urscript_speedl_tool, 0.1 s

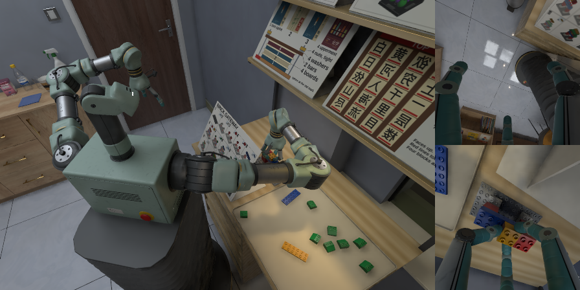R 202 845 764, -2 100 3, -44 -4 90, 26, tips 0 -18 144, 21 10 145, -20 10 145. L -392 608 939, 0 100 0, 98 0 -20, 142, tips 0 82 147, 71 -41 147, -71 -41 147. Base. Camera 944, -5 70 71, 100 8 0

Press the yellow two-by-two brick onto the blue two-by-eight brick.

speedl(in_tool([0.000, 0.000, -0.017, 0.00, 0.00, 0.00]), a=5) # right
rq_move(233) # right
set_thumb([0.000, -0.101, 0.055]) # right
set_index([0.175, 0.086, 0.120]) # right
set_middle([-0.171, 0.086, 0.119]) # right
speedl(in_tool([0.000, 0.000, 0.000, 0.00, 0.00, 0.00]), a=5) # left
rq_move(0) # left
set_thumb([0.000, 0.000, 0.000]) # left
set_index([0.000, 0.000, 0.000]) # left
set_middle([0.000, 0.000, 0.000]) # left
set_base([0.000, 0.000, 0.00])
